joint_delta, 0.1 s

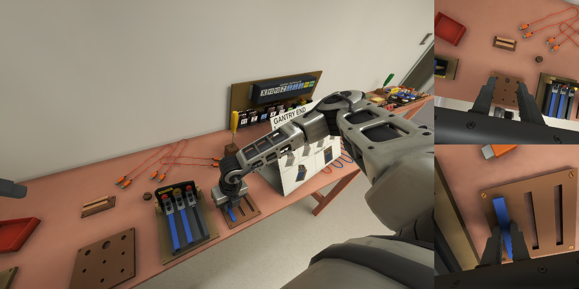R joints 85 44 -122 117 -111 61 -101, 338 -176 21, 0 0 -100, 1 -100 0, 14. L joints 125 69 -106 131 -90 84 -118, 388 250 311, 38 0 -92, 0 -100 0, 34. Torso joints 474. Base. Camera 118 -35 537, 70 -31 -64, -41 -91 0

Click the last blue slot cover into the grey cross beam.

R504502502504503503500494 B500500500
